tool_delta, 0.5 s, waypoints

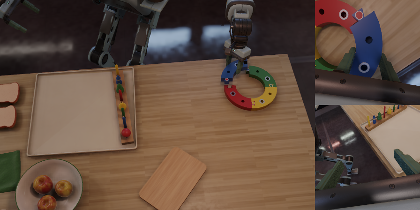R -571 1220 1213, 79 56 -25, -29 -2 -96, 110. L 300 1397 1078, -6 97 -24, -63 15 77, 50. Base. Camera 1464, -2 84 54, 100 2 0

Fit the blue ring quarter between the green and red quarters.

R500500500 L483496517501499497490 B500500500
